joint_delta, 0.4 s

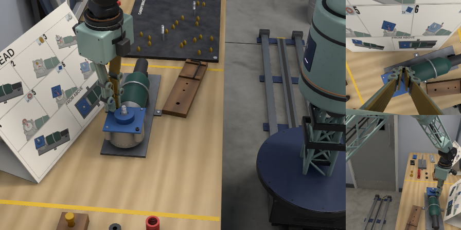R joints -35 46 91 0 42 62, 730 484 104, 0 0 -100, -45 -89 0, 8. Torso joints 164. Camera 485 1420 889, 7 -75 -66, -100 -9 0

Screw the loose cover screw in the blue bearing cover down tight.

R500500500501500871492
